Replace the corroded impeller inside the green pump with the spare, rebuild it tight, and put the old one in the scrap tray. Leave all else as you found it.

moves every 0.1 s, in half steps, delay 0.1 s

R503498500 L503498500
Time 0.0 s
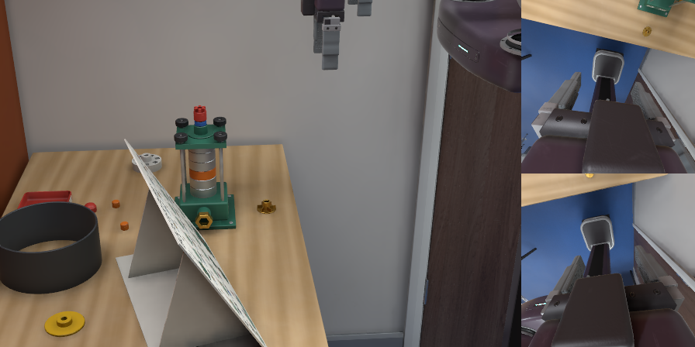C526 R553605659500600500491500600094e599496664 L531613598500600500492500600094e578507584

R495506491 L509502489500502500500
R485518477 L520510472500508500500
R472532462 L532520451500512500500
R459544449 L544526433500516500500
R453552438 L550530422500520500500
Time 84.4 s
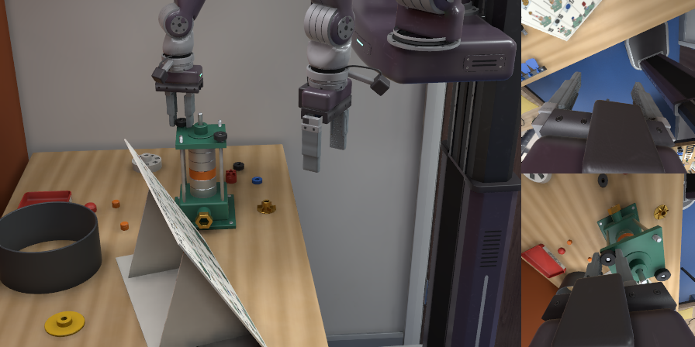C526 R457667647500600500600500504027e498555661 L528641549500600500550500587094e537515557

R499498504499390502500
R499498504500386503500
R497498503500388503500
R497498503500388503500
R497498503499388502500
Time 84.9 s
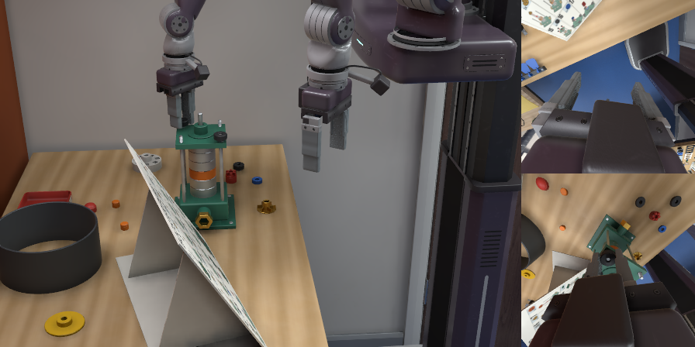C526 R457667648500600500548500588027e498555661 L528641549500600500550500587094e537515557

R496498502499388502500
R496498502499386502500
R496498502499386502500
R497498500499388502500
R497498500499388502500
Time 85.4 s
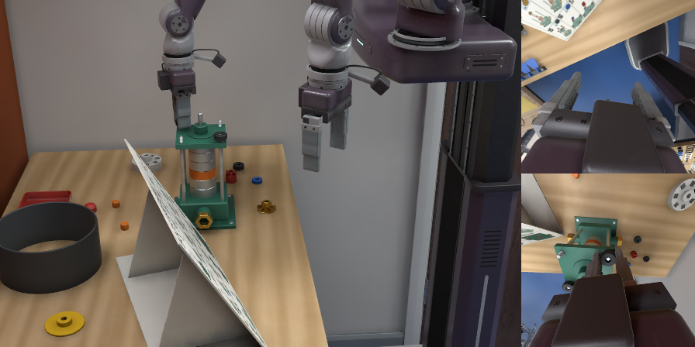C526 R457667648501600500450500587027e498555661 L528641549500600500550500587094e537515557

R497498500499388502500
R498498499499388502500
R498498499499388502500
R498498499499386502500
R498498499499388502500
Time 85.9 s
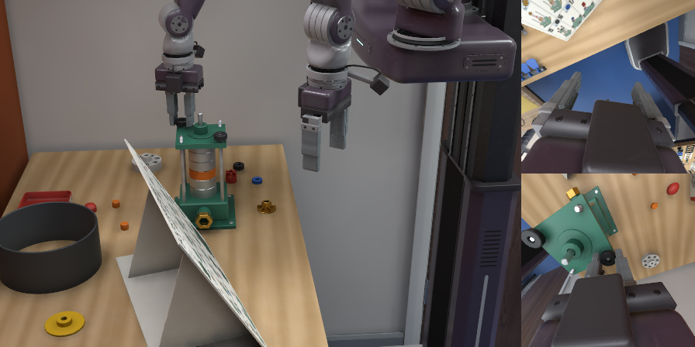C526 R457666648501600501400501502027e498555661 L527641549500600500550500587094e537515557

R498498499499388502500
R501498498499388502500
R501498498499388502500
R501498498499388502500
R501498498499388502500
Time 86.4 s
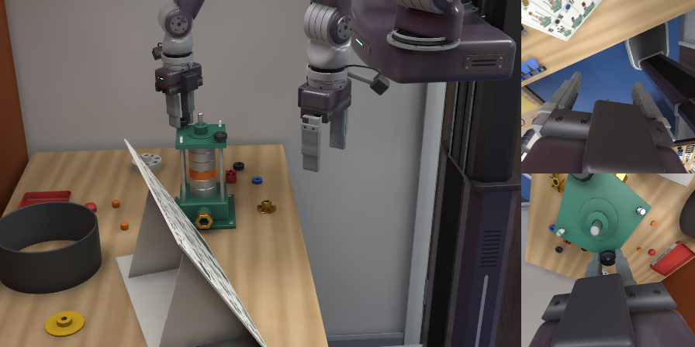C526 R456666648501600501447501415027e498554661 L527641549500600500550500587094e537515557

R503498500499396502500
R502498501499434502500
hold
R502498501498496499500
hold
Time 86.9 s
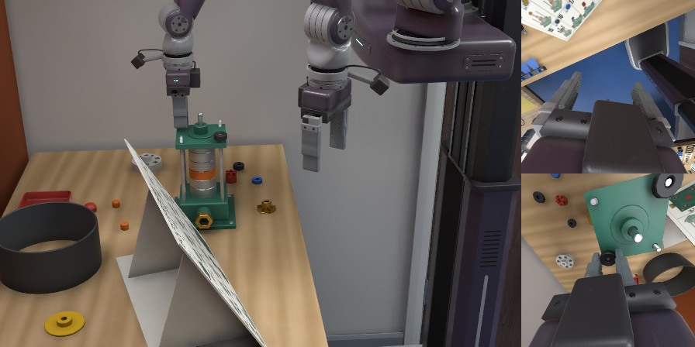C526 R456666648500600501505501400027e498554661 L528641549500600500550500587094e537515557

hold
R502498501499546502510
R502498501499592502509
R502498501498612499500
R503498503498612499500
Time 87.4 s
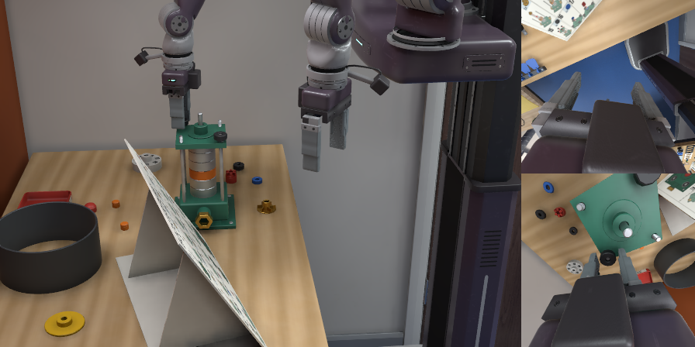C526 R456666648500600500463500407036e498554661 L528641549500600500550500587094e537515557

R503500503500610500500
R502498501500610500500
R503498500498612499500
R502498501498610499500
R503500503500610500500
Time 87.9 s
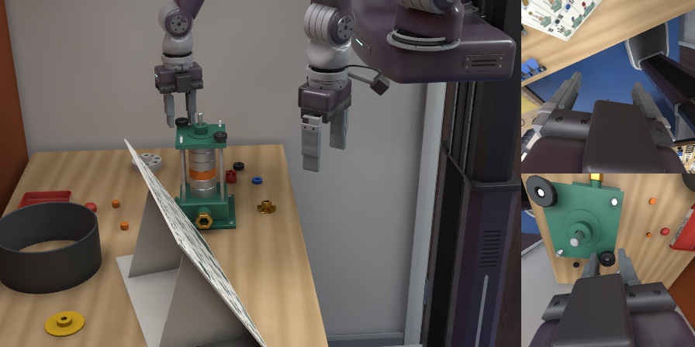C526 R456666648500600500401500484036e498554661 L528641549500600500550500587094e537515557

R503498503500610500500
R502498501500610500500
R502498501500612500500
R503498503498612499500
R503498503498610499500
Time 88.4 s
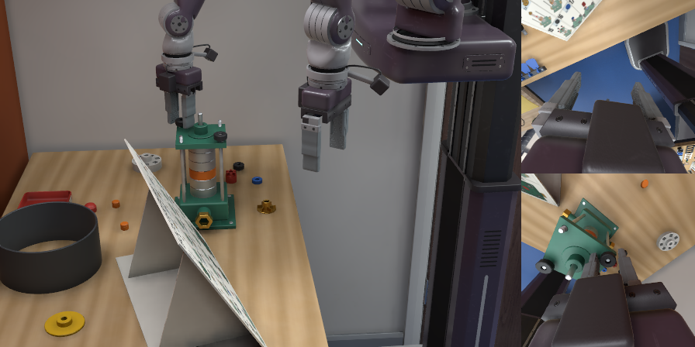C526 R456666648500600500436500577036e498554661 L528641549500600500550500587094e537515557

R502498501498610499500
R502500501500612500500
R502498501500610500500
R503498503500610500500
R502498501500612500500
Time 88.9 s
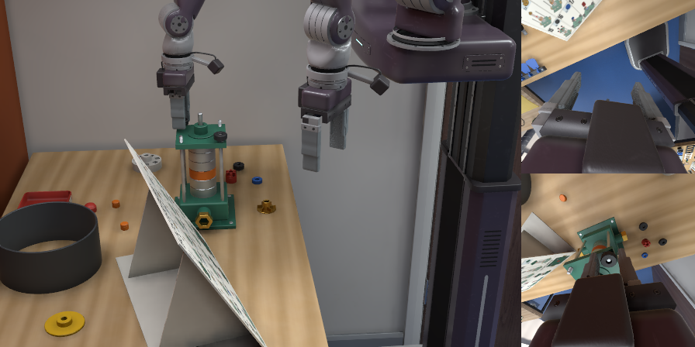C526 R456666648500600500531500595036e498554661 L527641549500600500550500587094e537515557

R502498501500612500500
R502498501497610500500
R500498503499612502500
R502498504500612500500
R503498503500610500500
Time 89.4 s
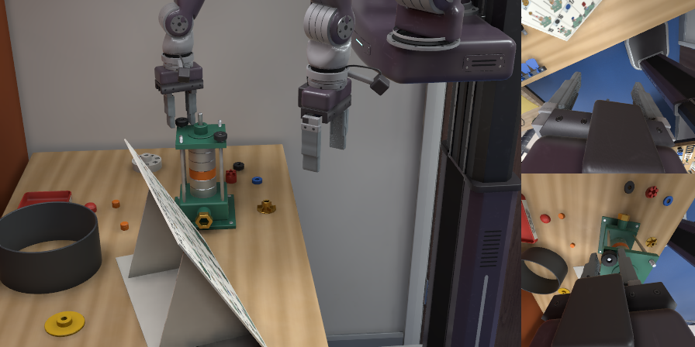C526 R456666648500600500598500522036e498554661 L528641549500600500550500587094e537515557

R502498501500612500500
R502498501500612500500
R502498501500610500500
R502498501499596502464
R502498501499520502500
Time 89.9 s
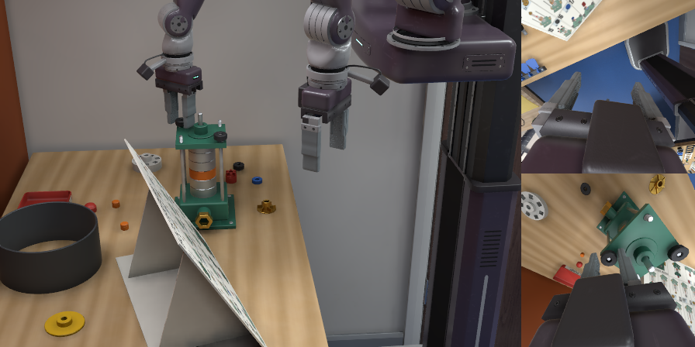C526 R456666648500600501570500429035e498554661 L528641549500600500550500587094e537515557

R502498504500438500500
R502498504500396500500
R502498504500388500500
R500498503500386500500
R500498503500388500500
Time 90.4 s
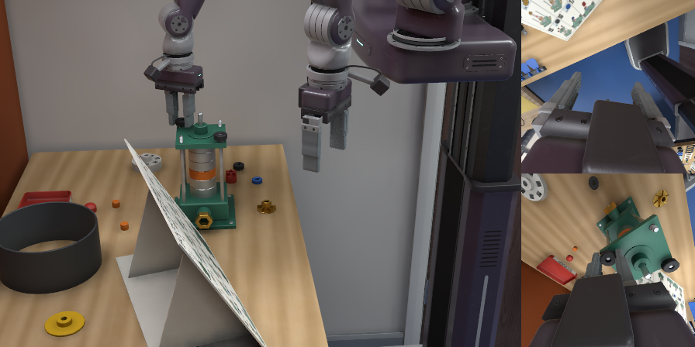C526 R456666647500600500599500483028e498554661 L528641549500600500550500587094e537515557

R499498504499388502500
R499498504499386502500
R499498504500388503500
R497498503500388503500
R497498503500386503500
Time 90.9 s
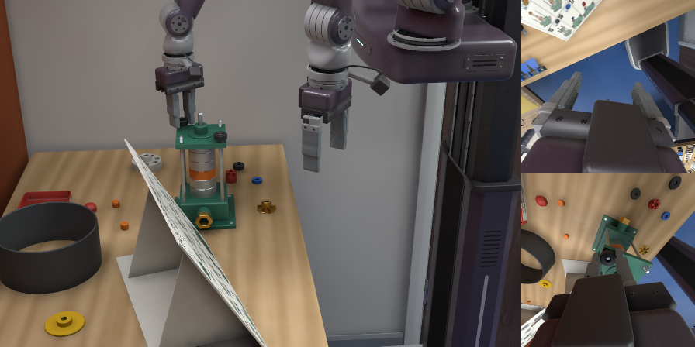C526 R457666648501600500565500576028e498554661 L528641549500600500550500587094e537515557

R497498503500386503500
R496498502500388503500
R496498502500388503500
R496498502499388502500
R497498500499388502500
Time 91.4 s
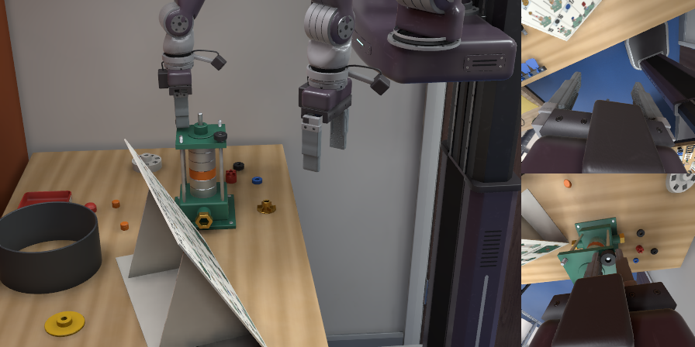C526 R457666648501600500469500595028e498554661 L528641549500600500550500587094e537515557

R497498500499388502500
R497498500499388502500
R498498499499386502500
R498498499499388502500
R498498499497388500500
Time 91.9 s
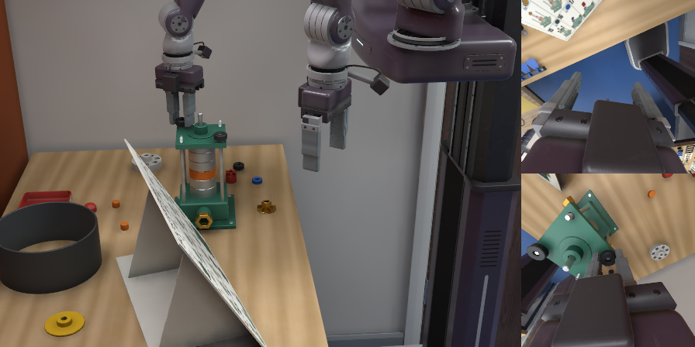C526 R457666648501600501402500522028e498554661 L527641549500600500550500587094e537515557

R498498499497388500500
R500498497499386502500
R501498498499386502500
R501498498499388502500
R501498498499390502500
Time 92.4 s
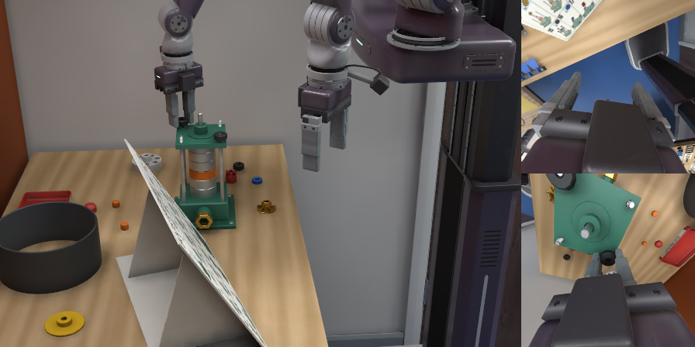C526 R456666648501600500431501427028e498554661 L527641549500600500550500587094e537515557

R501498498499390502500
R503498500499394502500
R503498500499434502500
hold
hold
